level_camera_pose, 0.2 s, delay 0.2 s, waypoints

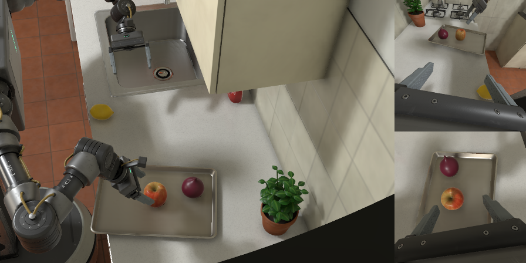R -93 1378 948, 54 82 18, 32 0 -95, 93. L -163 1310 1399, 19 50 -84, -98 13 -15, 110. Camera 1510, 4 76 65, 100 -5 0
R477844487554582518532500405093 L459828600519550416402513485110

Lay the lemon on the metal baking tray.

R473840471554582518532500405093 L441844594511573432401504489110
